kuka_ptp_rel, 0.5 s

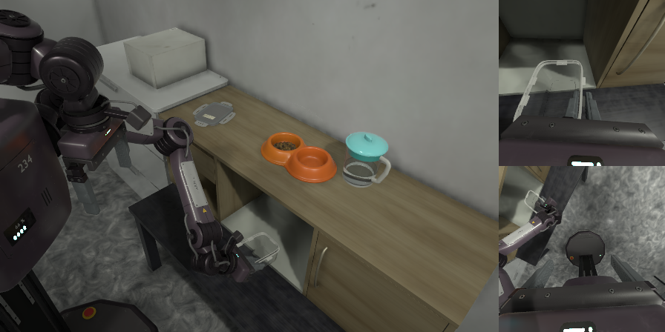R joints 164 12 -108 108 -60 68 -167, 307 21 1122, 0 0 -100, 0 -100 0, 110. L joints 53 39 -102 85 -18 -75 146, 540 272 601, 61 51 -60, 66 -75 4, 12. Torso joints 609. Camera 621 -394 1537, -13 76 -63, 99 17 1

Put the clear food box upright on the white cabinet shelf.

R: PTP_REL {A1 -0.02, A2 0.08, A3 0.03, A4 0.10, A5 0.01, A6 -0.06, A7 0.04}
L: PTP_REL {A1 3.75, A2 -2.78, A3 -16.56, A4 -18.60, A5 9.07, A6 19.62, A7 -5.27}
L: GRIP(0.0)
